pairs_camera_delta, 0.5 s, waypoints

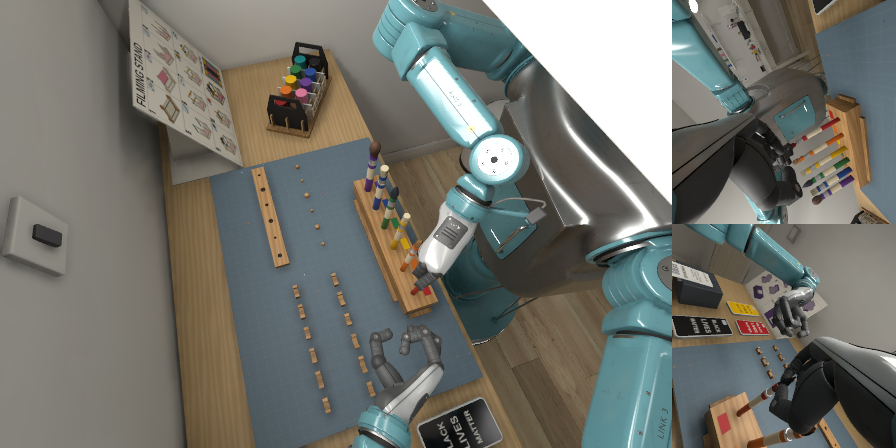R 161 88 555, -4 52 85, -67 62 -41, 0, tips 18 36 105, 19 55 107, 7 44 63. L 97 158 495, -17 -70 70, -98 15 -8, 12, tips 17 -28 107, 18 -66 107, 6 -43 74. Base. Camera 717, 0 -45 -89

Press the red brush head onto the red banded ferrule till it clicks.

R: position x=+0 y=+7 z=+21 rotation rx=+0.7 ry=-0.1 rz=+0.0 thumb thumb_x=+1 thumb_y=+9 thumb_z=-3 index index_x=+2 index_y=-9 index_z=-5 middle middle_x=+0 middle_y=+1 middle_z=+0 | L: position x=-1 y=+1 z=+0 grip=-1 thumb thumb_x=+0 thumb_y=+0 thumb_z=-1 index index_x=+0 index_y=+0 index_z=+0 middle middle_x=+0 middle_y=+0 middle_z=+0 | base forward=+0 left=+0 turn_left=+0.0
